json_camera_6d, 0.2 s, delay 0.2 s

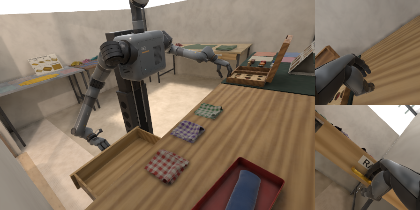R -302 296 974, 57 82 -1, 53 -38 -76, 28, tips 17 25 123, 26 69 124, 6 69 124, -15 69 120. L 506 -222 1180, 29 89 36, -84 6 53, 28, tips 17 -25 124, 26 -69 125, 6 -69 125, -15 -69 121. Base. Camera 1379, -11 -88 -47
{"right": {"position": [-0.302, 0.296, 0.974], "rotation": [0.630, -0.428, 0.648, 0.526, -0.378, -0.761], "gripper": 0.028, "thumb": [0.017, 0.025, 0.123], "index": [0.026, 0.069, 0.124], "middle": [0.006, 0.069, 0.124], "ring": [-0.015, 0.069, 0.120]}, "left": {"position": [0.506, -0.222, 1.180], "rotation": [-0.455, 0.454, -0.766, -0.843, 0.056, 0.534], "gripper": 0.028, "thumb": [0.017, -0.025, 0.124], "index": [0.026, -0.069, 0.125], "middle": [0.006, -0.069, 0.125], "ring": [-0.015, -0.069, 0.121]}, "base": [0.000, 0.000, 0.000]}

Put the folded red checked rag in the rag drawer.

{"right": {"position": [-0.309, 0.287, 0.975], "rotation": [0.630, -0.427, 0.648, 0.526, -0.378, -0.761], "gripper": 0.028, "thumb": [0.017, 0.025, 0.124], "index": [0.026, 0.070, 0.125], "middle": [0.006, 0.069, 0.124], "ring": [-0.015, 0.069, 0.120]}, "left": {"position": [0.506, -0.223, 1.180], "rotation": [-0.455, 0.454, -0.766, -0.843, 0.056, 0.534], "gripper": 0.028, "thumb": [0.017, -0.025, 0.124], "index": [0.025, -0.069, 0.125], "middle": [0.006, -0.069, 0.125], "ring": [-0.015, -0.070, 0.121]}, "base": [0.000, 0.000, 0.000]}
